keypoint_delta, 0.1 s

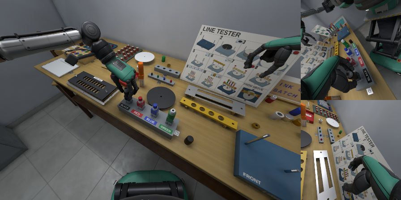R 411 227 336, 0 100 0, -23 0 97, 47, tips 15 16 125, 24 77 125, 6 78 125, -9 41 66, -21 39 60. L -101 315 297, -1 100 0, -91 -1 42, 29, tips 14 -24 125, 24 -68 125, 6 -68 126, -10 -43 57, -22 -41 52. Base. Camera 428, 0 78 63, 100 -1 0

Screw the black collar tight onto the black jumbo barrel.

R500500500500500504502500495t500500500i500500500m500499500r500500500l500500500 L499499499491501478514500524t501502499i500497500m500496499r500501504l501502506 B500500500
